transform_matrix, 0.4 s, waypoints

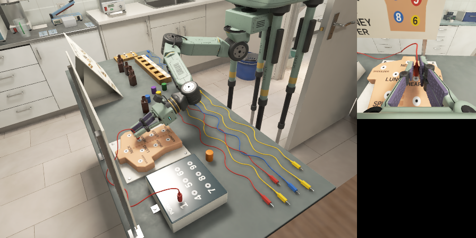R 906 280 78, 94 0 -34, 0 -100 2, 13. Base. Camera 1055 929 611, -35 -72 -60, -87 48 -7
matrix: 0.336 0.004 0.942 0.906 0.023 -1.000 -0.004 0.280 0.942 0.023 -0.336 0.078; gripper: 0.013
base: 0.000 0.000 0.000

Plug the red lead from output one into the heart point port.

matrix: 0.342 0.005 0.940 0.898 0.025 -1.000 -0.003 0.280 0.939 0.024 -0.342 0.076; gripper: 0.010
